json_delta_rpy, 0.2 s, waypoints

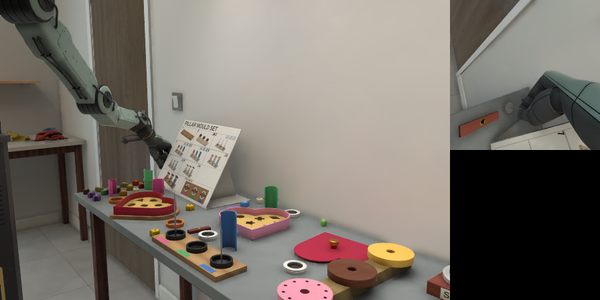R 802 190 855, 8 -33 -94, 97 23 0, 0, tips 20 45 149, 23 61 150, 8 53 89, -13 49 79. Base. Camera -575 -1049 1262, 82 55 -17, 55 -83 -1

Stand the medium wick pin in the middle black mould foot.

{"arm": {"position": {"x": 0.1, "y": -0.1, "z": 51.9}, "rotation": {"roll": 0.1, "pitch": 0.6, "yaw": -0.5}, "thumb": {"thumb_x": 0.0, "thumb_y": 5.1, "thumb_z": -0.9}, "index": {"index_x": 0.0, "index_y": -3.0, "index_z": -1.0}, "middle": {"middle_x": 0.0, "middle_y": 0.0, "middle_z": -3.0}, "ring": {"ring_x": 0.0, "ring_y": 0.0, "ring_z": -3.6}}}
